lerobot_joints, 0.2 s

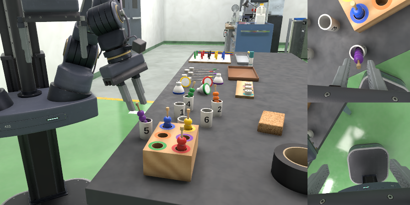R joints -48 41 -9 67 -9 85 43, 439 78 237, 0 0 -100, 0 -100 0, 110. L joints -7 24 0 105 -46 56 48, 474 256 100, 15 27 -95, 26 -94 -22, 30. Torso joints 439. Camera 1066 16 324, -85 42 -33, 44 90 -1
{"right_j1.pos": -48.4, "right_j2.pos": 41.1, "right_j3.pos": -9.2, "right_j4.pos": 67.2, "right_j5.pos": -9.1, "right_j6.pos": 85.5, "right_j7.pos": 42.5, "right_grip.pos": 100, "left_j1.pos": -7.0, "left_j2.pos": 24.0, "left_j3.pos": 0.2, "left_j4.pos": 104.5, "left_j5.pos": -45.6, "left_j6.pos": 55.9, "left_j7.pos": 47.7, "left_grip.pos": 27, "t1.pos": 438.7}

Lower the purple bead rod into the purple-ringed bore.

{"right_j1.pos": -48.4, "right_j2.pos": 41.1, "right_j3.pos": -9.2, "right_j4.pos": 67.2, "right_j5.pos": -9.1, "right_j6.pos": 85.5, "right_j7.pos": 42.5, "right_grip.pos": 100, "left_j1.pos": -7.1, "left_j2.pos": 23.9, "left_j3.pos": 0.2, "left_j4.pos": 104.6, "left_j5.pos": -45.6, "left_j6.pos": 56.0, "left_j7.pos": 47.8, "left_grip.pos": 0, "t1.pos": 438.7}
